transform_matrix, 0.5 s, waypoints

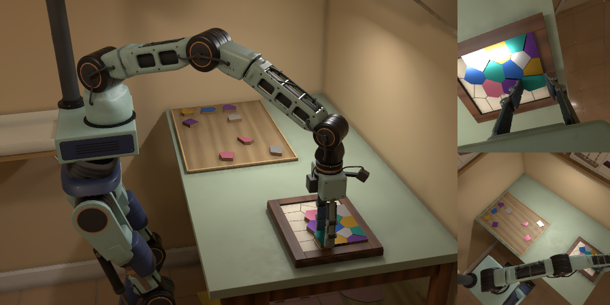R 536 -432 57, 0 0 -100, -4 -100 0, 55. Base. Camera 89 -1541 907, 16 87 -47, 98 -20 -3
matrix: 0.999 -0.040 0.005 0.536 -0.040 -0.999 0.002 -0.432 0.005 -0.002 -1.000 0.057; gripper: 0.055
base: 0.000 0.000 0.000

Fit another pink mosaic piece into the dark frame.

matrix: 0.999 -0.040 0.005 0.536 -0.040 -0.999 0.002 -0.432 0.004 -0.002 -1.000 0.066; gripper: 0.070
